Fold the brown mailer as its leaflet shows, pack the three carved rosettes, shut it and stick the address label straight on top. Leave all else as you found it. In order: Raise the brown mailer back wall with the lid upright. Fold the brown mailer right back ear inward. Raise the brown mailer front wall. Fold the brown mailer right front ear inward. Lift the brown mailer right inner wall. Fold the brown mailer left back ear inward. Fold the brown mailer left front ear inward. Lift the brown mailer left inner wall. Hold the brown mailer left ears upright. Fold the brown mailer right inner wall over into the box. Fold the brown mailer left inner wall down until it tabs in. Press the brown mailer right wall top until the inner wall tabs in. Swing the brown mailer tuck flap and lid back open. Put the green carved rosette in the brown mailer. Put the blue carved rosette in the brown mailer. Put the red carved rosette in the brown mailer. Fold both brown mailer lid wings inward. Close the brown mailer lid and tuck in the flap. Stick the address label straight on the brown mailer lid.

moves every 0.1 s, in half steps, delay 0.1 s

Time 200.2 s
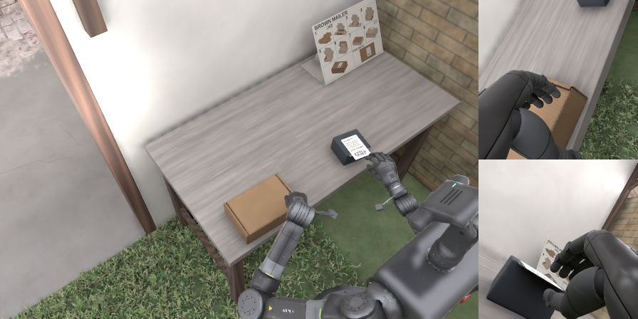C554 R620827475465547581482412543024t515527624i521566625m504566625r488567622l472569609e674832356 L542814412499600500493500400078t515500624i521407625m504407625r488407622l472405607e503801328

hold
hold
hold
R498502501 L498502501
hold
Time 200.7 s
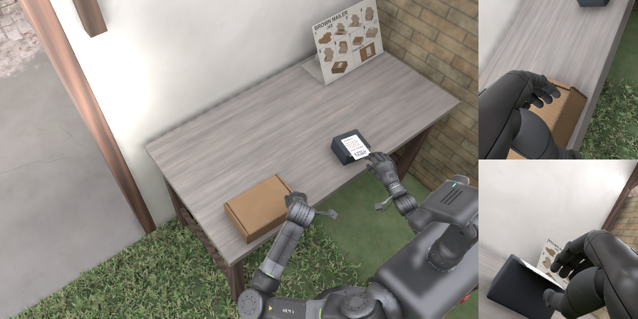C554 R620827475465547581482412543024t515527624i521566625m504566625r488567622l472569609e673832356 L542814412499600500492500400078t515500624i521407625m504407625r488407622l472405607e503801328

hold
hold
R495500513
R490502527502500499500
R486502535
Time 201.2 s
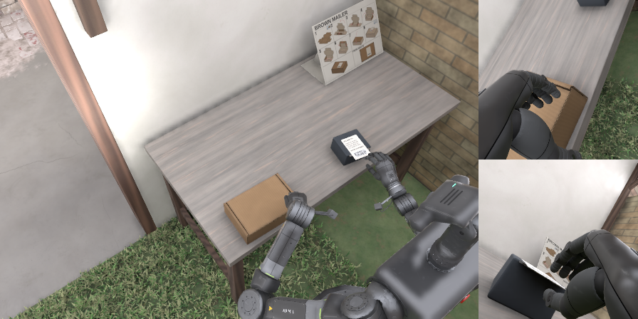C554 R619827477465547581482412543024t515527624i521566625m504566625r488567622l472569609e672833358 L542814412499600500493500400078t515500624i521407625m504407625r488407622l472405607e503801328

R486502532
R488502531
R488502528
R492500520
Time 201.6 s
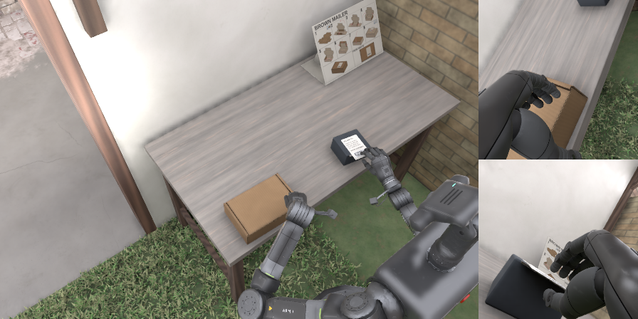C554 R617828483465547581481411543024t515527624i521566625m504566625r488567622l472569609e670834365 L542814412499600500493500400078t515500624i521407625m504407625r488407622l472405607e503801328

hold
hold
Rt500502500i500498500m500498500r500497500l500497500
Rt500504500i500496500m500495500r500495500l500495500
Rr500495500l500495500
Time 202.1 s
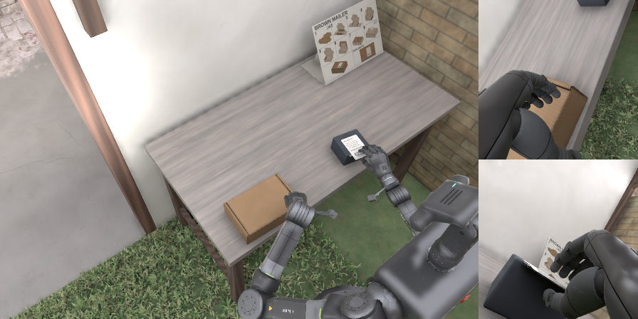C554 R616828485465547581481411543022t515528624i521565625m504565625r488565622l472568609e670834366 L542814412499600500493500400078t515500624i521407625m504407625r488407622l472405607e503801328

Rt500504500i500496500m500495500r500495500l500495500
Rt500503500i500496500m500495500r500495500l500495500
Rt500503500i500496500m500495500r500494500l500495500
Rt500503500i500496500m500495500r500494500l500495500
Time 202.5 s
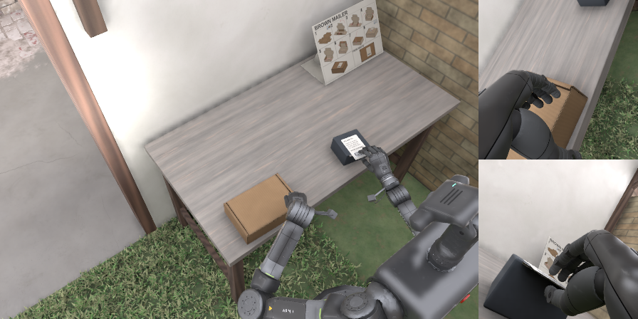C554 R616828485465547581481411543011t515533624i521560625m504558625r488559622l472561609e670834366 L542814412499600500493500400078t515500624i521407625m504407625r488407622l472405607e503801328

Rt500503500i500496500m500495500r500494500l500495500
Rt500504500i500495500m500495500r500495500l500495500
Ri500495500m500500499l501496500
Rt499504500i500495500m500501499
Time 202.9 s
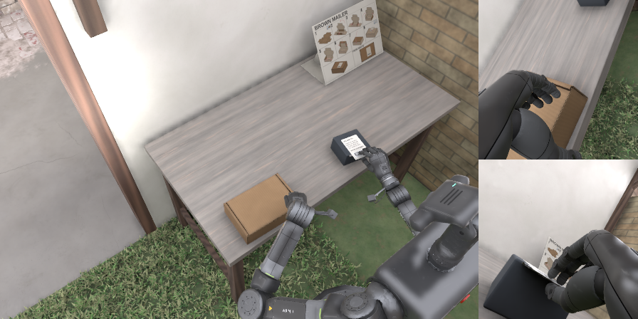C554 R616827485465546582481411543003t516537624i521554625m504554626r487552622l472555609e670834366 L542814412499600500493500400078t515500624i521407625m504407625r488407622l472405607e503801328

Rt500502499i500499499m500498499r500498499l500497500
Rt501508497i499496498m500495499r500497499l500496500
Rt502514494i499492496m500494498r501496498l500497500
R500500500t502515494i499491496m501494498
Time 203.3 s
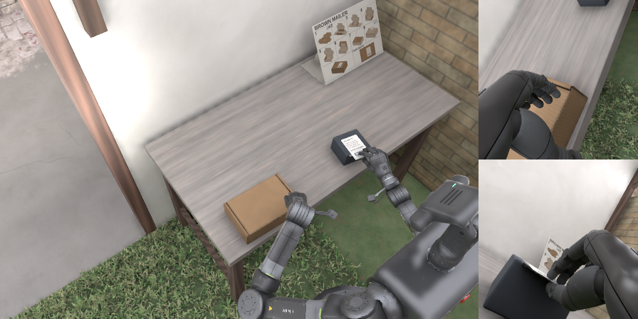C554 R616827485465546582481411542001t515538624i521554625m504554625r487552622l472551609e670834366 L542814412499600500493500400078t515500624i521407625m504407625r488407622l472405607e503801328

R500494500t501514495
R500484497
R503474493
R503466490m500494497
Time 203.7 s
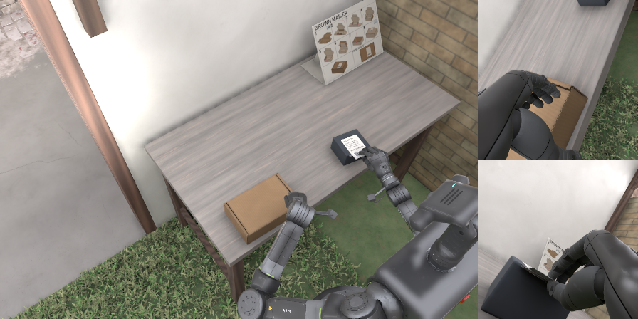C554 R616825485466547582481411543000t516541623i521552625m505552625r488550622l473550609e671834366 L542814412499600500493500400078t515500624i521407625m504407625r488407622l472405607e503801328

R503462490
R503456493
R503444490
R506432484
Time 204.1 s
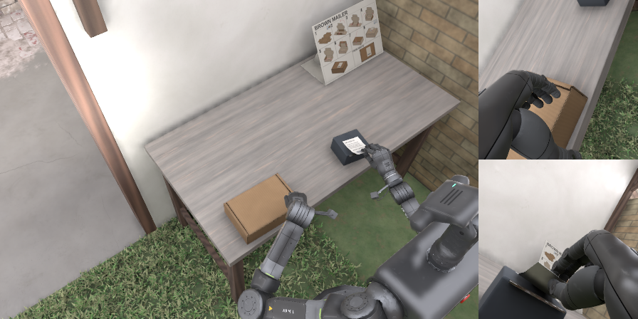C554 R617818483465547581481412543000t516542623i521553625m504552625r488548620l473550609e674833367 L542814412499600500493500400078t515500624i521407625m504407625r488407622l472405607e503801328

R507424483
R507428483t501510496i500491496r500501500
R505452489
R501480494
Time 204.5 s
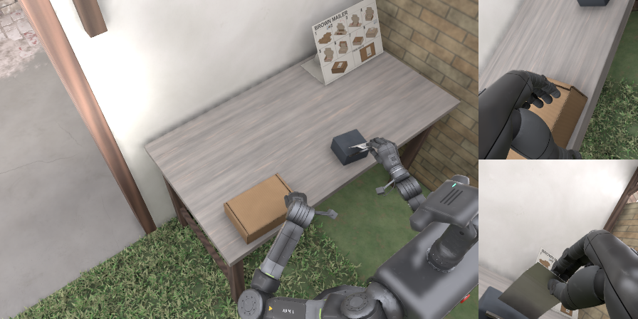C554 R618804480465547581481412543000t516542623i521552625m504552625r488548620l473550609e679832370 L542814412499600500493500400078t515500624i521407625m504407625r488407622l472405607e503801328

hold
hold
R463490482 L462490515500520500500t500494500i500506500m500506500r500505500l500505502
R424482463500498500500 L425480529500538500500t500489500i500512500m500511500r500510500l500510502
